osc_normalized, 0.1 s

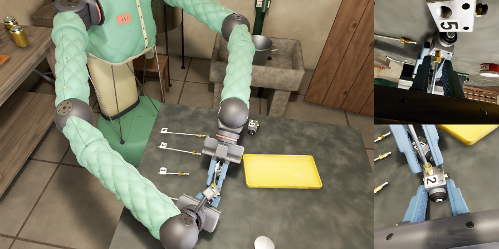R 988 -407 26, -21 81 -54, 97 25 0, 32. L 976 -377 60, 30 -68 -67, 92 40 0, 20. Camera 1232 -762 786, -47 50 -73, 73 69 0

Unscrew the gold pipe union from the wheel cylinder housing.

[0.000, 0.000, 0.000, 0.000, 0.000, 0.000, 0.98, -0.001, 0.000, -0.001, 0.001, 0.003, -0.154, 0.64]
